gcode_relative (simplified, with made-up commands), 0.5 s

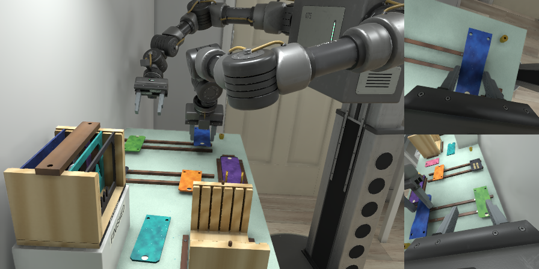R 604 -156 106, 17 75 -64, 98 -21 0, 63. L 440 -51 52, -9 -41 -91, -98 19 1, 53. Camera 662 876 441, -22 -90 -37, -98 21 6

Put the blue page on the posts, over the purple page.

T2 G91 G1 X-1.5 Y27.1 Z119.2 A0.0 B-0.1 C37.0 S51.8
